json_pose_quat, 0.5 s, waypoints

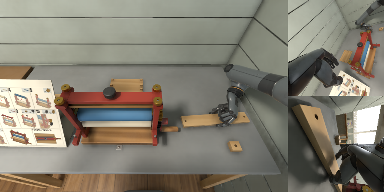R 470 -350 21, -12 67 -73, -99 -6 11, 31, tips 14 14 123, 26 79 125, 6 44 67, -13 40 59. L 376 350 448, 1 0 -100, -82 57 -1, 37, tips 17 -20 124, 26 -74 125, 6 -74 125, -13 -40 67. Base. Head 0 50. Camera 127 -1 611, 64 0 -77, 0 -100 0
{"right": {"position": [0.470, -0.350, 0.021], "rotation": [0.214, -0.664, 0.651, 0.300], "gripper": 0.031, "thumb": [0.014, 0.014, 0.123], "index": [0.026, 0.079, 0.125], "middle": [0.006, 0.044, 0.067], "ring": [-0.013, 0.040, 0.059]}, "left": {"position": [0.376, 0.350, 0.448], "rotation": [0.004, -0.462, 0.887, -0.005], "gripper": 0.037, "thumb": [0.017, -0.020, 0.124], "index": [0.026, -0.074, 0.125], "middle": [0.006, -0.074, 0.125], "ring": [-0.013, -0.040, 0.067]}, "base": [0.000, 0.000, 0.000], "head": [-0.002, 0.881]}

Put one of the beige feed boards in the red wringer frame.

{"right": {"position": [0.471, -0.350, 0.061], "rotation": [0.216, -0.665, 0.650, 0.299], "gripper": 0.016, "thumb": [0.020, 0.041, 0.118], "index": [0.024, 0.051, 0.118], "middle": [0.006, 0.044, 0.063], "ring": [-0.013, 0.041, 0.057]}, "left": {"position": [0.375, 0.350, 0.448], "middle": [0.006, -0.074, 0.124]}}
